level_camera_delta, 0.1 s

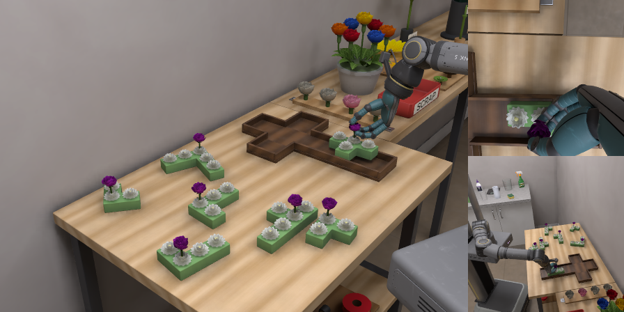R 279 562 1126, -89 46 -3, 46 89 5, 16, tips 13 26 105, 18 54 105, 3 54 105. Base. Camera 647, -1 49 87, 100 1 0

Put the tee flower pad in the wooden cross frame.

R501508500500500500485t501504499i500497499m500500500
